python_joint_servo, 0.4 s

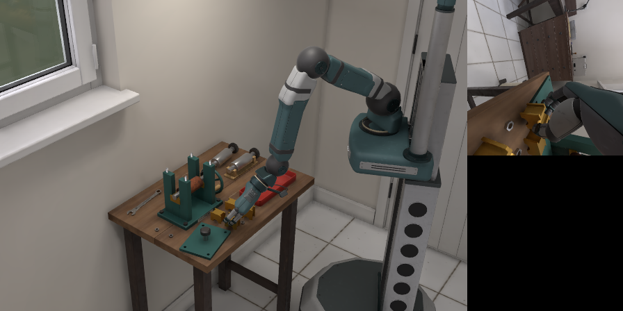R joints -37 52 117 -38 -50, 511 320 44, 57 -15 -81, 26 97 0, 22, tips 15 27 124, 25 64 126, 6 65 124. Torso joints 658. Base. Camera 168 1896 1266, 18 -84 -52, -98 -21 0
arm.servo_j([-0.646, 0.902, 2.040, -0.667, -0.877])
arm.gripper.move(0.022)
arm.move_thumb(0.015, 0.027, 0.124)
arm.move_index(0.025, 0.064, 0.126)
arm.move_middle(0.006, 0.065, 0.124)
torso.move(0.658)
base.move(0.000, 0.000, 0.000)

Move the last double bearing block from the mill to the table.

arm.servo_j([-0.647, 0.930, 2.026, -0.679, -0.876])
arm.gripper.move(0.007)
arm.move_thumb(0.018, 0.053, 0.115)
arm.move_index(0.022, 0.049, 0.121)
arm.move_middle(0.006, 0.055, 0.121)
